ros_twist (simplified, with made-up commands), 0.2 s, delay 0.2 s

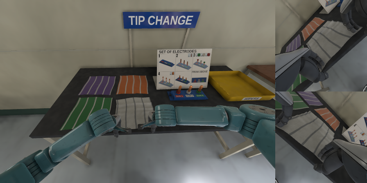R 411 -77 32, -19 -1 -98, 98 4 -19, 26, tips 15 26 125, 21 67 125, 4 67 125. L 390 104 33, -19 0 -98, -98 -4 19, 26, tips 15 -27 125, 21 -67 125, 4 -67 125. Base. Head 0 43. Camera 155 0 537, 73 0 -68, 0 -100 0

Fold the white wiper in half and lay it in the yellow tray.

right_twist: {linear: {x: 0.128, y: 0.004, z: 0.013}, angular: {x: 0.04, y: -0.20, z: 0.09}}
right_gripper: {position: 0.059}
right_thumb: {thumb_x: -0.001, thumb_y: -0.035, thumb_z: 0.000}
right_index: {index_x: 0.000, index_y: 0.033, index_z: 0.001}
right_middle: {middle_x: 0.000, middle_y: 0.029, middle_z: 0.000}
left_twist: {linear: {x: 0.130, y: 0.001, z: 0.013}, angular: {x: 0.00, y: -0.18, z: 0.07}}
left_gripper: {position: 0.059}
left_thumb: {thumb_x: 0.000, thumb_y: 0.029, thumb_z: 0.000}
left_index: {index_x: 0.000, index_y: -0.033, index_z: 0.000}
left_middle: {middle_x: 0.000, middle_y: -0.033, middle_z: 0.000}
cmd_vel: {linear: {x: 0.000, y: 0.000}, angular: {z: 0.00}}
head: {pan: 0.00, tilt: 0.00}
